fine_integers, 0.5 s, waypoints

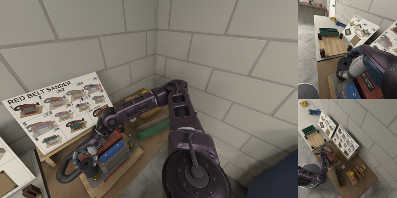R 397 -116 210, -24 39 -89, 82 58 3, 42, tips 13 13 105, 19 67 105, 5 67 106, -8 36 47, -18 35 43. Base. Head -58 37. Camera 97 -77 659, 43 -68 -60, -85 -53 0
39702,-11625,21010,-12407,-24183,-3374,4181,1308,1278,10454,1937,6690,10542,485,6748,10567,-836,3597,4707,-1820,3502,4288,0,0,0,-10115,6404

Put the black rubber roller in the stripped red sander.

39721,-11655,16034,-12413,-24169,-3377,2666,1421,2983,10154,1873,5829,10444,485,5936,10422,-842,3607,4672,-1792,3504,4297,2,-7,1,-10109,6406
